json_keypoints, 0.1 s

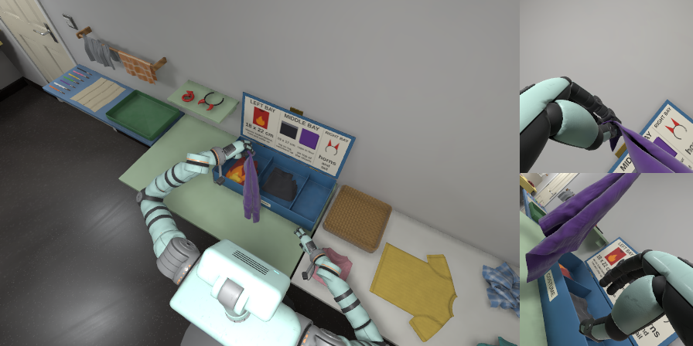R 381 -29 242, 33 47 -82, 47 67 57, 43, tips 12 11 104, 18 68 106, 3 67 106. L 446 244 581, 61 -28 -74, -67 31 -67, 0, tips 11 -39 102, 18 -44 105, 2 -42 103. Base. Camera -79 -102 1385, 48 28 -83, 51 -86 1
{"right": {"points": [341.3, -84.7, 340.5, 366.4, -50.0, 223.9, 396.1, -7.3, 260.3], "thumb": [12.3, 11.4, 104.5], "index": [17.9, 67.7, 105.6], "middle": [3.5, 67.2, 105.6]}, "left": {"points": [373.0, 277.5, 670.6, 438.9, 246.7, 574.7, 452.4, 240.4, 588.1], "thumb": [11.0, -39.3, 102.3], "index": [17.8, -44.0, 105.2], "middle": [2.2, -42.1, 103.5]}, "base": [0.0, 0.0, 0.000]}

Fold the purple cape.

{"right": {"points": [341.3, -84.7, 340.5, 366.3, -50.1, 223.9, 396.1, -7.2, 260.4], "thumb": [13.0, 11.7, 105.3], "index": [17.9, 67.5, 105.6], "middle": [3.5, 66.9, 105.6]}, "left": {"points": [372.8, 276.8, 671.4, 438.5, 247.1, 574.9, 452.0, 240.6, 588.2], "thumb": [16.7, -63.6, 88.3], "index": [15.8, -24.2, 94.9], "middle": [3.8, -35.3, 99.5]}, "base": [0.0, -0.1, 0.000]}
